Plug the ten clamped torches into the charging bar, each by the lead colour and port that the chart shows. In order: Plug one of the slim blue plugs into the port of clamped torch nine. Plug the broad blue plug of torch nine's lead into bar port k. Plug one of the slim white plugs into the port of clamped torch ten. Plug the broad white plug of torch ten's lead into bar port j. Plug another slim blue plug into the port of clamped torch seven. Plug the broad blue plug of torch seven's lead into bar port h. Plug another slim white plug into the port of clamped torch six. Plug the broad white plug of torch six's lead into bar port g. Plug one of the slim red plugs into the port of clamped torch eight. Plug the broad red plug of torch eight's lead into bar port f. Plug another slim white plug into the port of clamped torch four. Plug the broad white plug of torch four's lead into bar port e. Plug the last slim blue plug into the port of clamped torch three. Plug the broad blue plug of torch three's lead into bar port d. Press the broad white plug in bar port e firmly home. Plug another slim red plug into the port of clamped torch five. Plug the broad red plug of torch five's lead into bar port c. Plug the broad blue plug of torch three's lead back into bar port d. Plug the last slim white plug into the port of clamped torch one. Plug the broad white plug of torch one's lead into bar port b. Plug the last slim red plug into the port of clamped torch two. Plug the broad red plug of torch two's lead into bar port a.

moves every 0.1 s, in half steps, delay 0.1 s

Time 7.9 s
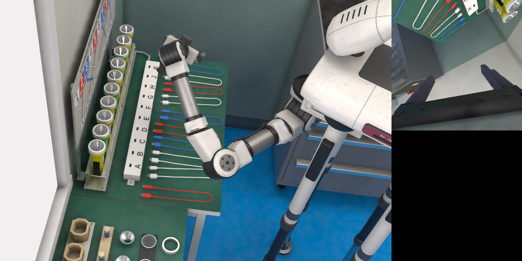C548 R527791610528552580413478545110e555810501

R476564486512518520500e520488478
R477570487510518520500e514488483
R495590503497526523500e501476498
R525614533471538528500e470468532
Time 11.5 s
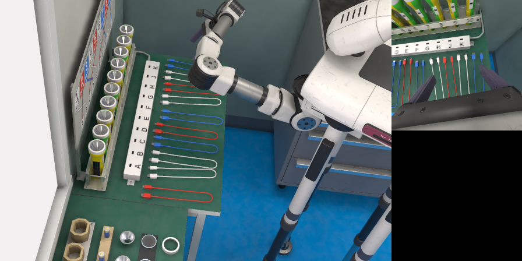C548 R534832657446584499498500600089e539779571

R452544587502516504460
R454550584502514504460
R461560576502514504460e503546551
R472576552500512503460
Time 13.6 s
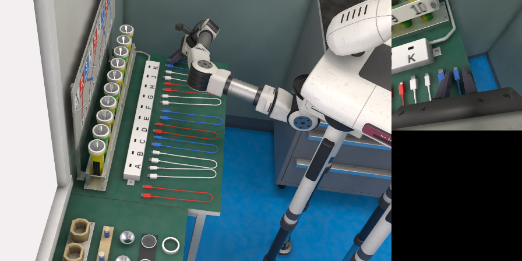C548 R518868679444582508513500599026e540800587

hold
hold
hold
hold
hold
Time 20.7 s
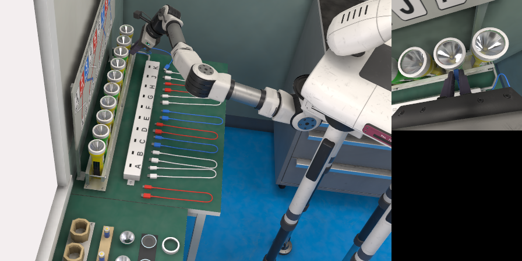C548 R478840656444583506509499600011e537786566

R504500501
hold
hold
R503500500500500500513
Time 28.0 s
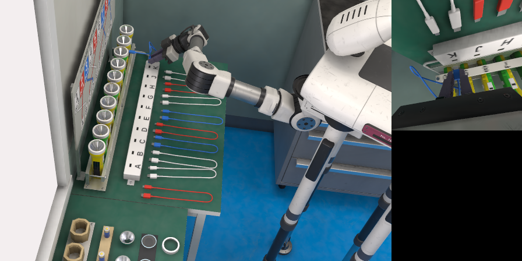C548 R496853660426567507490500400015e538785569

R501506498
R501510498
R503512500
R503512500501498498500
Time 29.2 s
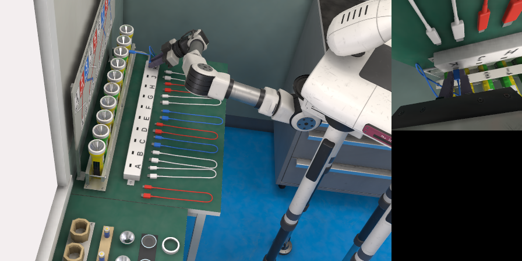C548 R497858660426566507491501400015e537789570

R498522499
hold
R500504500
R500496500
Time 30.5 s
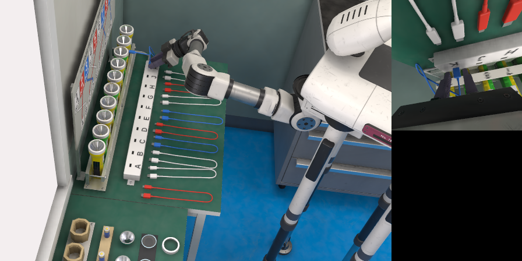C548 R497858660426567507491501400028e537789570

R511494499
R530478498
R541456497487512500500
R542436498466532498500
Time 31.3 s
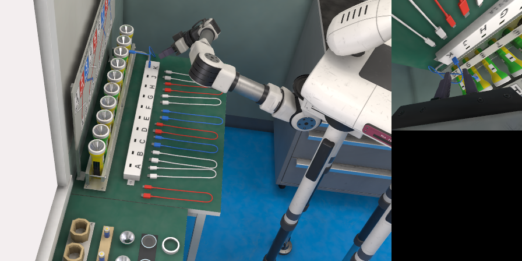C548 R509843659429570507452459422028e540776569

R520500503424576499500e500498503
R522500505426578500500e502496504
R520504503427578499500e500500500
R520502503428578497500e502498504
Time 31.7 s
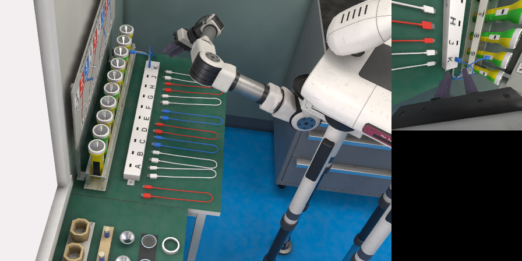C548 R513843660433574507426433492028e540775569

R522502505428580497500e498508503
R522500505430582498500e501500506
R522506502433582498500e499504502
R519514502433584498500e499506504
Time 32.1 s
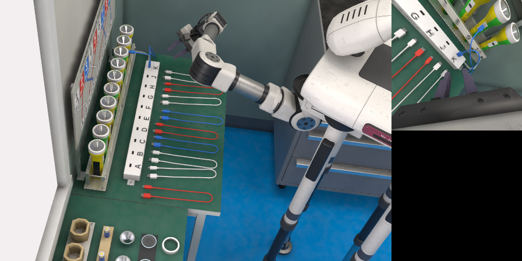C548 R517843661437578506440447559028e540776570

R516538502437580499500
R510566503446572498500
R506574499456558498500
R501564498470540499500
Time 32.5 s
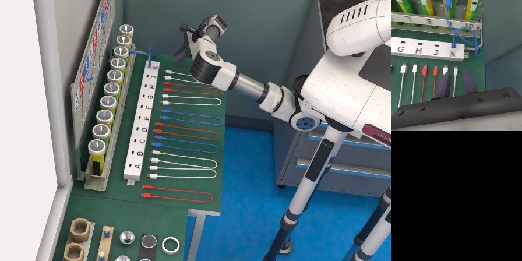C548 R521854661442581505494489599028e540778573

R502542501484522500500
R502518501494508498500
R500502500498502499500
hold
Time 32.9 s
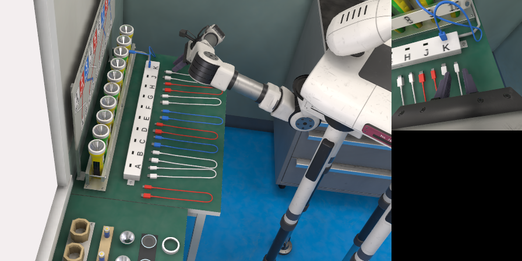C548 R521861661443582505509500600028e540780575

hold
hold
R490510500
R482522501502498501500
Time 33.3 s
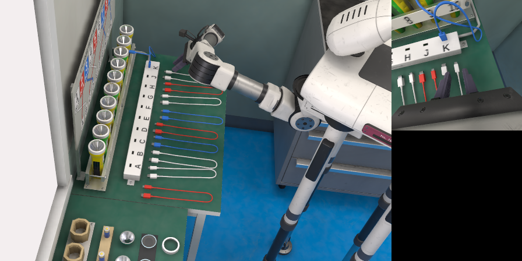C548 R520862661443582505509500600028e540780575

R480526502
R483522502
R487520500
R490518500
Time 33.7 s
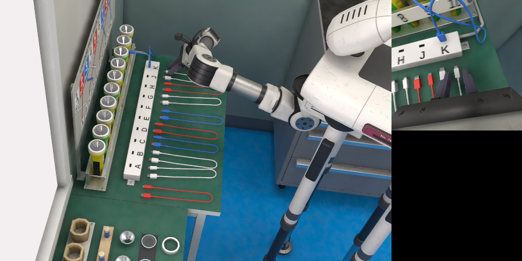C548 R517867661442582505508500600028e539784575

R494510501
hold
R500502500500500500472
hold
hold
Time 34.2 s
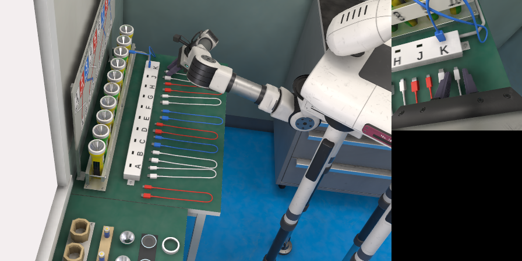C548 R516868661442581505508500600028e539784576

hold
hold
R499502502
R502500501
R510494500
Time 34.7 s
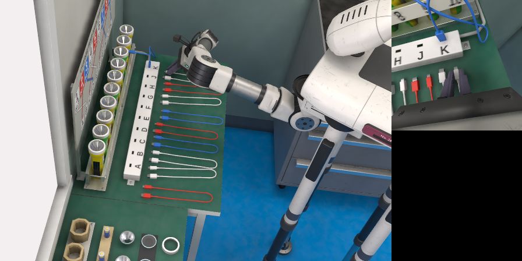C548 R516868661442581505508500600011e539784575

R523484500
R534476499
R540474498
R535480497
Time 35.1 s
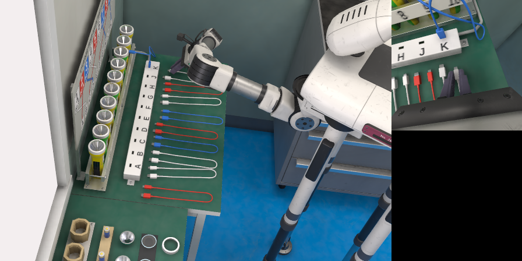C548 R521865661442581505508499600011e539782575

R527486498
R514492498
hold
hold
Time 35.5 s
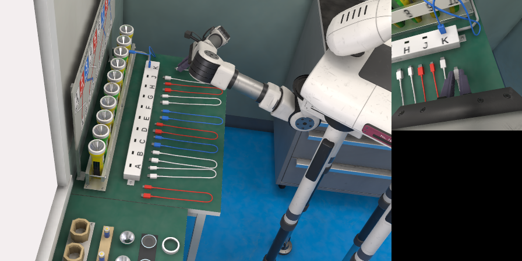C548 R526862660442581505508500600011e540779576

hold
R500480513500498500500
R499458524500496500500
R499436537500494500500
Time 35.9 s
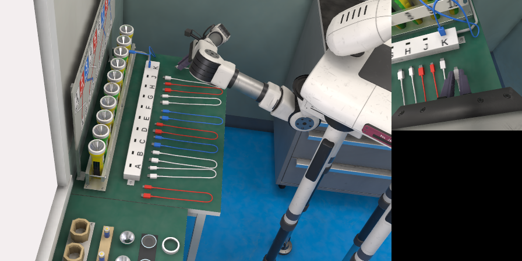C548 R526859662442581505507500600011e540779576

R493422545500494500500
R477416545500494500500e513482526
R457420538500494500500e502508517
R430440521500496500500e495518503
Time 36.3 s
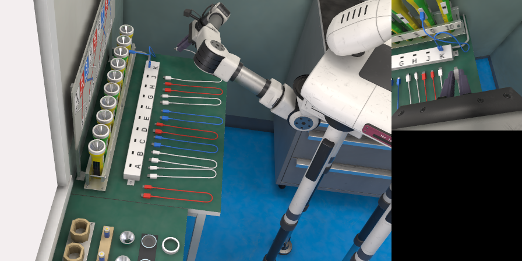C548 R521840673442582501502500600011e543775583

R409462505502498501500
R400480495502502501500
R399494492502506501500
R404514493502510501500
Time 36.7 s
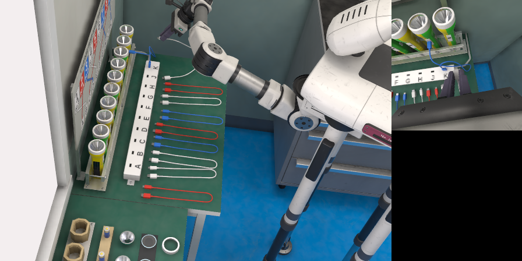C548 R503834673443582502502499600011e542777582

R414528493500512500500
R432528495
R454522497500504503500
R477512500
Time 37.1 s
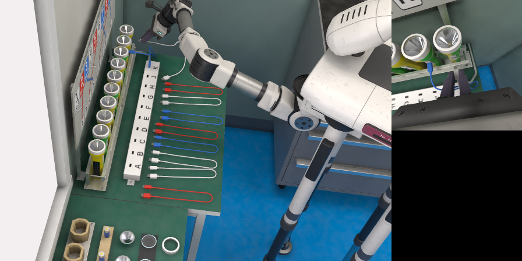C548 R485840672442582505508499600011e540783581

R491504498
hold
hold
hold
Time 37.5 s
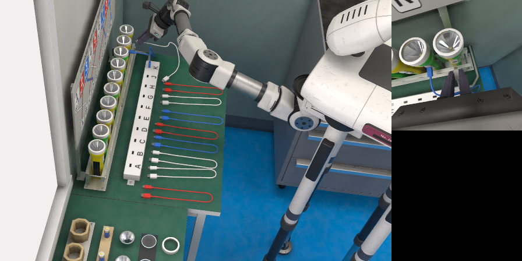C548 R484840672442581506509499600011e540783581

hold
hold
hold
R497500500
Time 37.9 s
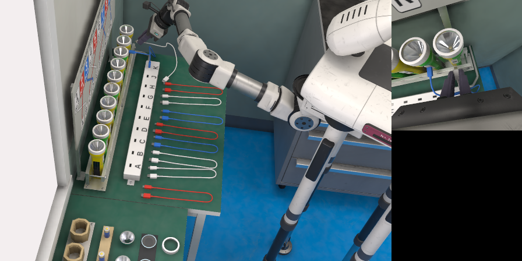C548 R484840672442581506509499600011e540783581

R493500502
R490500503
R490500500
R490500500
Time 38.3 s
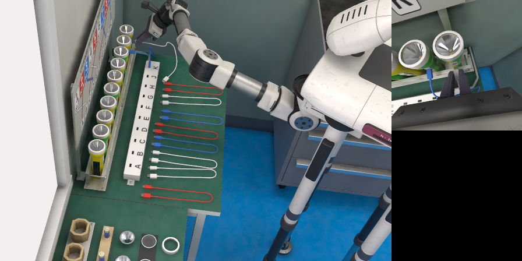C548 R483840672442581506509499600011e540783581

R487500500
R487500500
R490500497
R487500497
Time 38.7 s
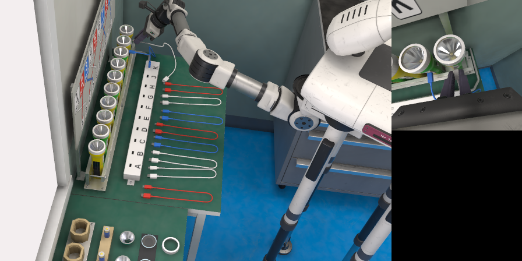C548 R481840672442582506509499600011e540784582

R484502498500498500500
R481502498
R480502497
hold
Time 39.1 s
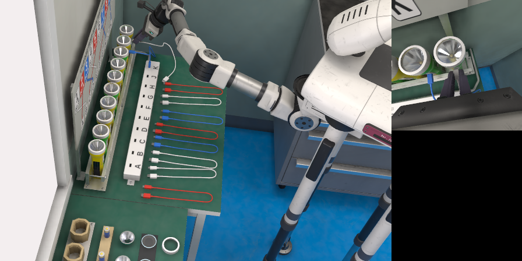C548 R479840672443582505509499600011e541785583

R488502496
R497500498
R504500501
R507500501
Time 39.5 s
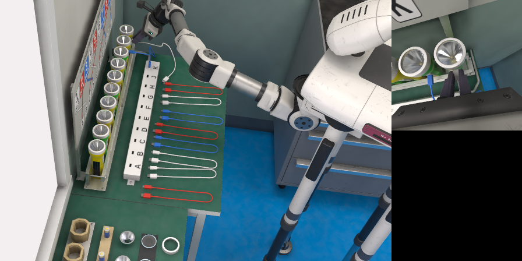C548 R479840672442582505508499600011e541784583

hold
hold
R506500499500500497513
hold
hold
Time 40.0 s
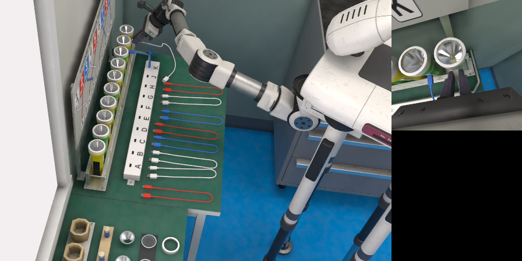C548 R479840672442581506508499600011e541784582

hold
hold
R500498500500500500500
R506488499
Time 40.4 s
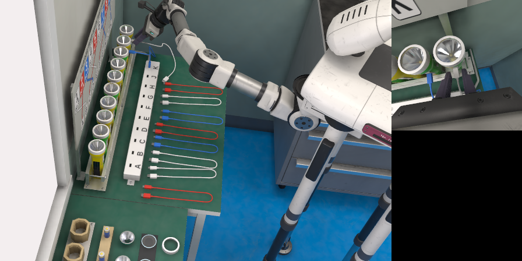C548 R480840672443582506508499600024e541784582

R520468498
R541466489500484497506
R568484475498458493500
R588508462496436492500
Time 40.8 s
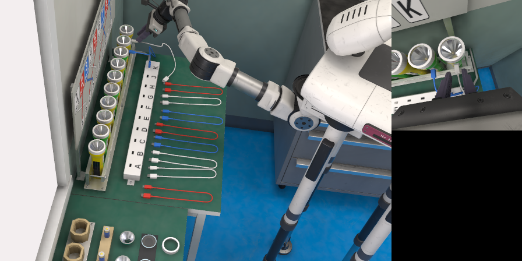C548 R485835671443582503504499600024e541781582

R597528454494420495500
R597542452492414504500
R596550453489414511500
R578564462487426513500e523514561
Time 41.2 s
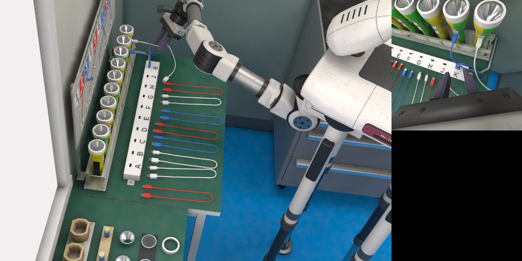C548 R507841660453582466444502583030e545782592

R549582477489444514500e526516561
R523582487493464512500
R511568493495480506500
R502542497498490503500
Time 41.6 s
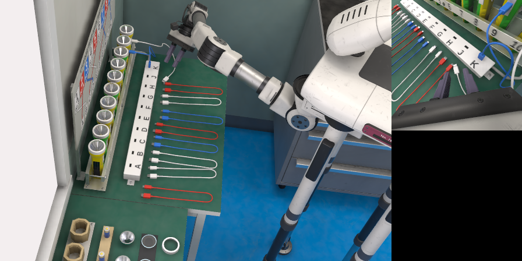C548 R516856656462575446419501559030e548786601

hold
R500504500
R500500500
hold
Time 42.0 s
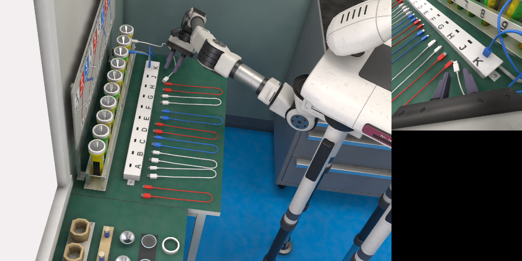C548 R516861655463574443416500555030e548789603

hold
R493508489501500498500
R488518480504500498500
R487522477504500498500
R489520481
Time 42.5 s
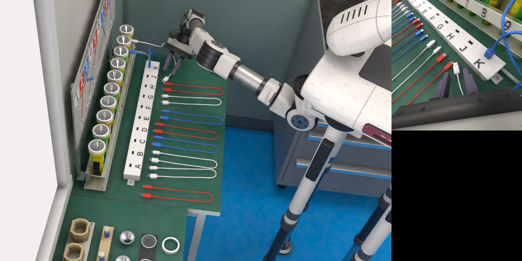C548 R515863653464575445416500555030e547790600

R491520485
R493518489
R495510493
hold
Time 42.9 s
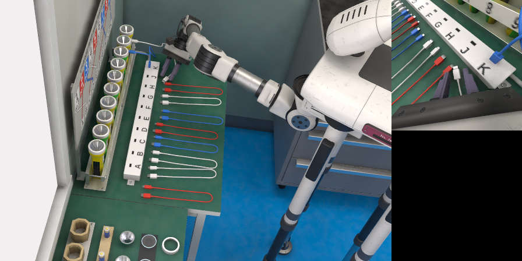C548 R513867650464575445416500555030e545791597

R500500500
R502500501501500498470
hold
R500500500
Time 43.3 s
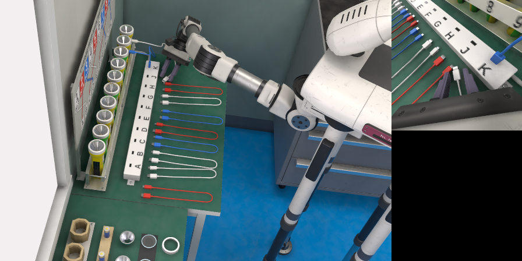C548 R513868650464576445416500555030e545791597

hold
hold
hold
R500498500
R502484501
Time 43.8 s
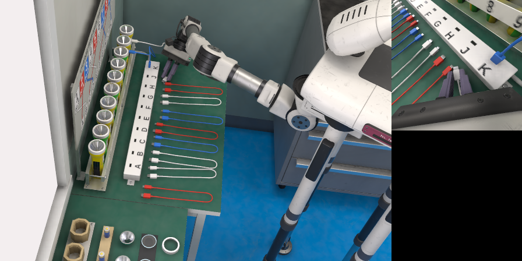C548 R513868650464576446416500555015e545791597

R502468504
R502462504
R503466502
R502482501
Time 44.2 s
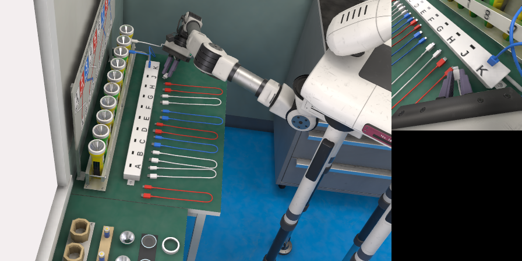C548 R513861650464576446416500555015e545787597

R500494500
hold
hold
hold
R496480499510488513500
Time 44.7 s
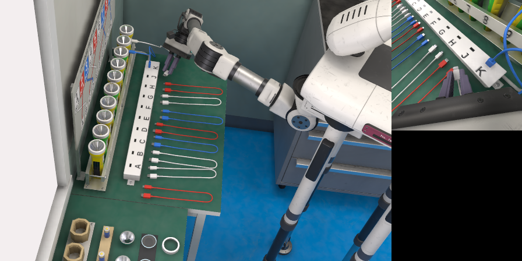C548 R514860650465576446416500555015e546787597

R491460498525476527500
R487452497540464539500
R484458495551454548500
R478474493558448549500
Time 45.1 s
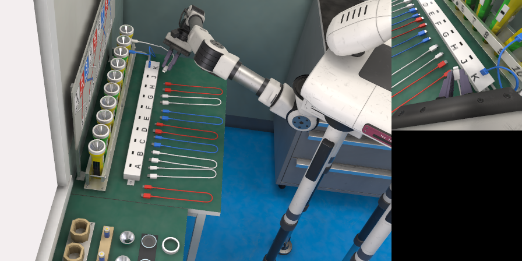C548 R511852650457578455410470533015e544778588

R476488491562448547500
R476494491565448544500
R477496490567448540500e486498443
R475496490570448537500
